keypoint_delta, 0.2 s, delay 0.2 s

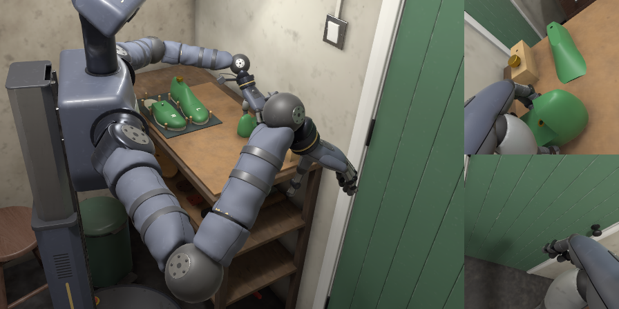R 208 604 768, 0 100 0, 96 0 27, 96, tips 15 -12 123, 21 106 124, 4 106 125, -13 107 122, -28 104 102. L 118 885 1472, 0 100 0, -65 0 76, 53, tips 15 -13 124, 24 -81 125, 6 -82 125, -10 -40 59, -21 -40 54. Base. Camera 925, 3 57 82, 100 -5 0

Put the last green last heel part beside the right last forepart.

R500500500 L492480502511501491489501510t502467492i499518497m499518496r500499497l500499498
